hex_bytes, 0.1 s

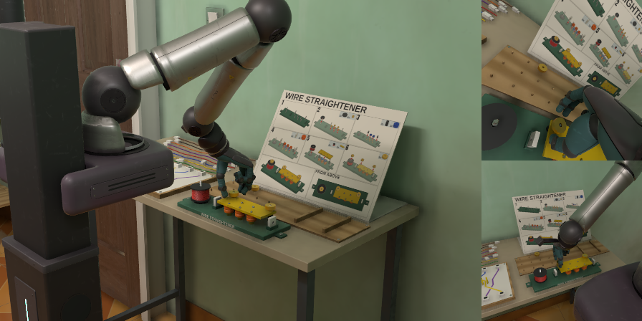R -17 578 1581, 0 100 0, 82 0 57, 39, tips 15 20 124, 24 74 125, 7 74 125, -10 40 66, -21 39 60. Base. Camera 632, 0 30 95, 100 0 0

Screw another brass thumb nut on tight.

8048068047FB80455B98E800800800800800800800800800800800800800800800800800800
